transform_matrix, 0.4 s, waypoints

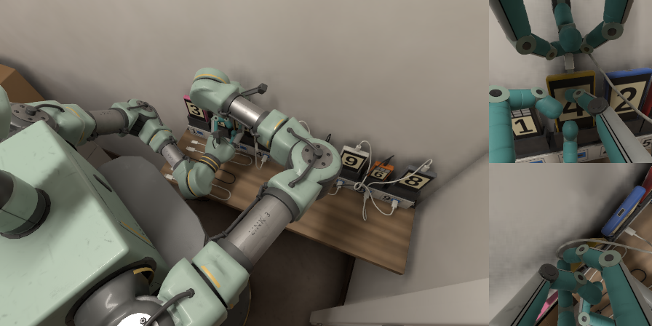R 512 150 1029, 52 20 -83, -73 -39 -56, 15, tips 0 28 101, 8 -6 137, -7 -7 137. L 487 144 973, 95 31 0, 28 -86 42, 10, tips 0 -1 147, 16 -10 108, -17 -10 109. Base. Camera 169 -295 1705, 28 39 -88, 75 -66 -5
right matrix: 0.434 -0.734 0.523 0.512 -0.900 -0.386 0.204 0.150 0.053 -0.559 -0.828 1.029; gripper: 0.015; thumb: 0.000 0.028 0.101; index: 0.008 -0.006 0.137; middle: -0.007 -0.007 0.137
left matrix: -0.128 0.280 0.951 0.487 0.401 -0.863 0.308 0.144 0.907 0.421 -0.002 0.973; gripper: 0.010; thumb: 0.000 -0.001 0.147; index: 0.016 -0.010 0.108; middle: -0.017 -0.010 0.109
base: 0.000 0.000 0.000

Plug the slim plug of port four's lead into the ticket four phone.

right matrix: 0.435 -0.741 0.512 0.509 -0.899 -0.390 0.198 0.148 0.053 -0.546 -0.836 1.015; gripper: 0.002; index: -0.002 0.000 0.135; middle: 0.000 0.000 0.136
left matrix: -0.128 0.282 0.951 0.491 0.403 -0.861 0.309 0.145 0.906 0.423 -0.003 0.973; gripper: 0.013; thumb: 0.000 0.005 0.149; index: 0.016 -0.010 0.109; middle: -0.017 -0.010 0.108
